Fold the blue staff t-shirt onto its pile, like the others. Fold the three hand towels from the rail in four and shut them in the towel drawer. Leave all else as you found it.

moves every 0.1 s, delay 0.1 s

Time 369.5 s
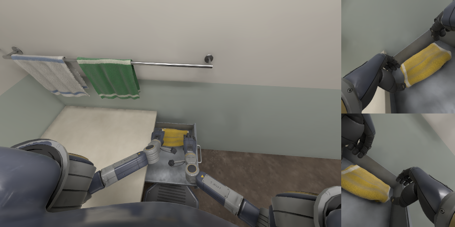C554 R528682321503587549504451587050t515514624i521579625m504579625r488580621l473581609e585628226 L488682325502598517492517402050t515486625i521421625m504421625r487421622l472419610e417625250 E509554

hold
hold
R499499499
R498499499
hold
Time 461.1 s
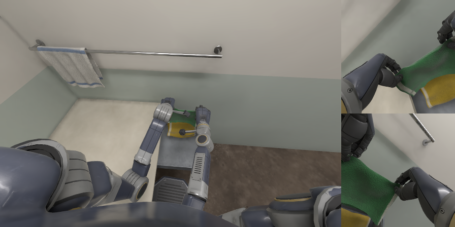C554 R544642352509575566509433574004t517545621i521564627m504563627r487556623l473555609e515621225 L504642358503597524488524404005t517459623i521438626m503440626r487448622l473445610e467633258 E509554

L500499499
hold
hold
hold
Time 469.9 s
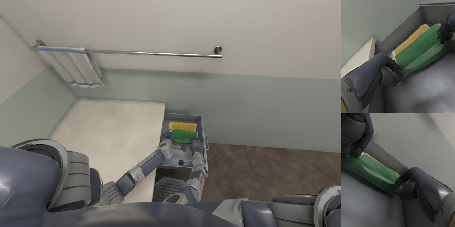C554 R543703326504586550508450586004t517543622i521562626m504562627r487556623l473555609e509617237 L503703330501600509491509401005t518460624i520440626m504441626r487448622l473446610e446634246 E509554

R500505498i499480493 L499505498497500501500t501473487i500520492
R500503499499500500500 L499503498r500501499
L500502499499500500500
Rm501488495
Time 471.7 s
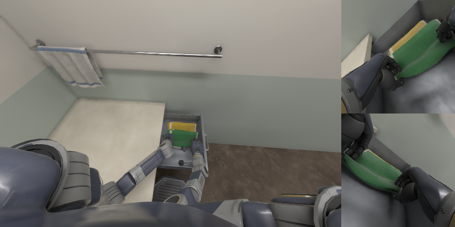C554 R543703324504588546507453588025t515526624i521566625m504566625r487566621l472568609e508616235 L503703328501600505491505401025t515473624i521434625m504434625r487434622l472432610e445634245 E509554

R500496498t500499500 L500496497i500498500
R500496498 L500496498t500501500r500499500
R500495499t500498500i500501500m500501500r500502500l500501500 L500496499t500502500i500499500m500499500r500498500l500498500
R500493499t500499500i500501500m500501500 L500493499
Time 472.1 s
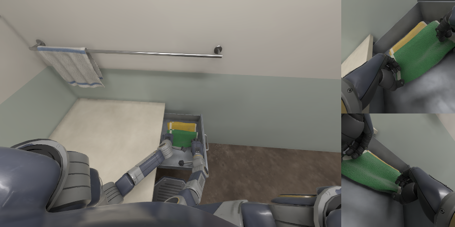C554 R543702323504588546507453588028t515525624i521568625m504568625r487569621l472571609e507615234 L502702328500600505491505401028t515474624i521431625m504431625r487431622l472429610e444634245 E509554

R500490499t500498500i500502500m500502500r500502500l500502500 L500489499t500502500i500498500m500498500r500498500l500498500
R500484499m500502500 L500484499
R501479499t500497500i500503500m500503500r500503500l500503500 L500480499t500503500i500497500m500497500r500497500l500497500
R500476499 L500476500
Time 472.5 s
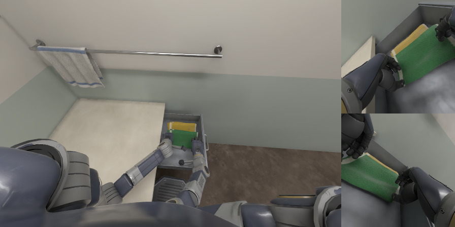C554 R543697323504588546507453588032t515524624i521570625m504570625r487571621l472573609e505614232 L502697328501600505491505401032t514476624i521430625m504430625r487429622l472427610e443634245 E509554

R500473500t500496500i500504500m500504500r500504500l500504500e489487496 L500473500t501504500i500496500m500496500r500496500l500496500
R500470501e485483502 L501470500
R501468501t501496500i500503500m500503500r500503500l500504500e482480508 L501468501t500504500i500497500m500497500r500497500l500497500
R501467501i500502500m500502500e480476514 L500467501i500498500m500498500
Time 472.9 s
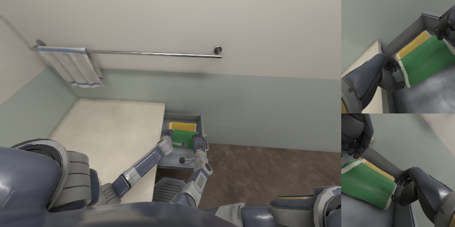C554 R543684324504588546507453588040t514520624i521575625m504575625r487575621l472577609e498606232 L503684328501600505491505401040t515480624i521425625m504425625r487425622l472423610e443633244 E509554

R501467502t500498500e483477513 L500466502
R503467505e488482509 L499467503501500500500
R505467507e491485508 L497468505502500500500
R506468507e492486509 L496468507503500500500
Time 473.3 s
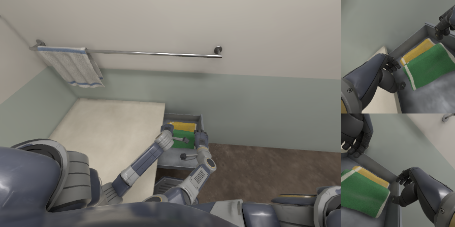C554 R544669325504589546507454588044t515517624i521576625m504576625r487576621l472579609e492597237 L502669330501600506491506401044t515483624i521424625m504424625r487423622l472422610e445634245 E509554

R507469505e493486511 L495469509503500500500
R508470502499500501500 L493469510503501499500
R508471500497499502500 L493469510504503498500
R508472499496499502500 L493468510505503498500
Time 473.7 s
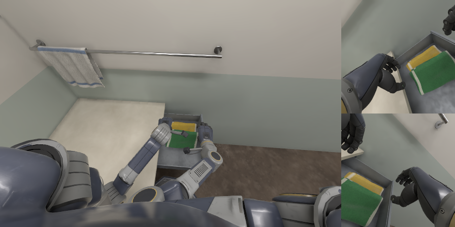C554 R547656327503589545508455589044t515517624i521576625m504576625r487577621l472579609e489590243 L499655334502599511490511401044t515483624i521424625m504424625r487423622l472422610e448634246 E509554

R508473499496499502500e497488515 L492468511506503498500
R509473499496499502500 L491469512506503498500
R509474499496499502500 L490469513506503498500
R509474499496498502500 L490469513505503498500
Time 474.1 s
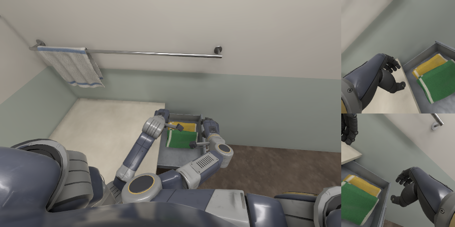C554 R550645327500592540507460592044t515517624i521576625m504576625r487577621l472579609e488586248 L496643339506598518486519403044t515483624i521424625m504424625r487423622l472422610e450634247 E509554

R510475499496498502500 L489469514505503498500
R511476498496499502500 L489469515505503498500
R511476498496499501500e504487524 L488469516506503498500e523499515
R511477498496499502500 L487469517506503498500e525497518
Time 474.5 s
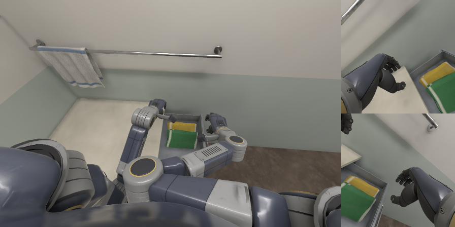C554 R555633327497594533506468594044t515517624i521576625m504576625r487577621l472579609e489579260 L491627347510596527482528406044t515483624i521424625m504424625r487423622l472422610e460634253 E509554

R512479498496499502500 L487470517505503498500
R511482498497499501500 L487474516505503498500
R508486498498499501500 L490480512504502498500
R505491498 L494487507502501499500
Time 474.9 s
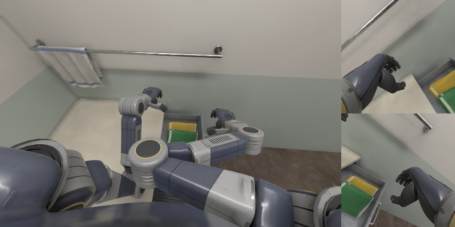C554 R559624326494596527506473596044t515517624i521576625m504576625r487577621l472579609e491576268 L485615355515593533478536409044t515483624i521424625m504424625r487423622l472422610e469632262 E509554

R503495498499500501500 L497492504
R502498498 L498496501501500500500
hold
R500499499
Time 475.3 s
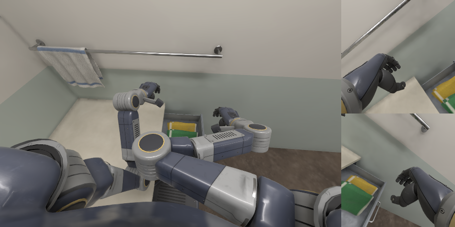C554 R560622325493596526506474596044t515517624i521576625m504576625r487577621l472579609e492575270 L483612357515593535478537410044t515483624i521424625m504424625r487423622l472422610e470631264 E509554

L501499499
hold
B502500505
B506500514
